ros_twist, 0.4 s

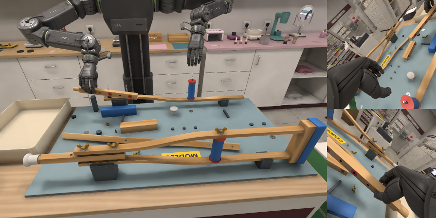R 472 -149 180, 8 0 -100, 99 -10 8, 16, tips 13 25 104, 18 54 106, 3 54 105, -10 53 102, -23 51 92. L 421 288 274, 0 0 -100, -94 34 0, 38, tips 13 -14 104, 18 -65 105, 3 -64 105, -10 -65 102, -23 -67 92. Base. Camera 1206 109 551, -83 5 -55, 7 100 -1

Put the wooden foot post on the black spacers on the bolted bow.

right_twist: {linear: {x: 0.174, y: 0.048, z: 0.072}, angular: {x: 0.00, y: -0.36, z: 0.03}}
right_gripper: {position: 0.001}
right_thumb: {thumb_x: -0.003, thumb_y: 0.000, thumb_z: 0.000}
right_index: {index_x: 0.000, index_y: 0.000, index_z: 0.000}
right_middle: {middle_x: 0.000, middle_y: 0.000, middle_z: 0.000}
right_ring: {ring_x: 0.000, ring_y: 0.000, ring_z: 0.000}
right_little: {little_x: 0.003, little_y: -0.003, little_z: 0.000}
left_twist: {linear: {x: 0.000, y: 0.000, z: 0.000}, angular: {x: 0.00, y: 0.00, z: 0.00}}
left_gripper: {position: 0.038}
left_thumb: {thumb_x: 0.000, thumb_y: 0.000, thumb_z: 0.000}
left_index: {index_x: 0.000, index_y: 0.000, index_z: 0.000}
left_middle: {middle_x: 0.000, middle_y: 0.000, middle_z: 0.000}
left_ring: {ring_x: 0.000, ring_y: 0.000, ring_z: 0.000}
left_little: {little_x: 0.000, little_y: 0.000, little_z: 0.000}
cmd_vel: {linear: {x: 0.000, y: 0.000}, angular: {z: 0.000}}
